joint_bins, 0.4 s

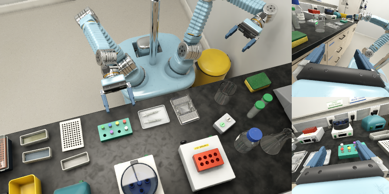R joints -15 -27 -3 114 134 -20 25, 467 -296 1008, 98 3 -20, 3 -100 0, 94. L joints 4 -28 -28 103 48 99 89, 271 312 974, 41 -89 -20, -91 -42 0, 94. Torso joints 249. Camera 907 -319 1912, -44 13 -89, 28 96 0

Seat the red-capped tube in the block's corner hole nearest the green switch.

126 128 128 127 133 124 122 255 128 128 128 128 128 128 128 255 128
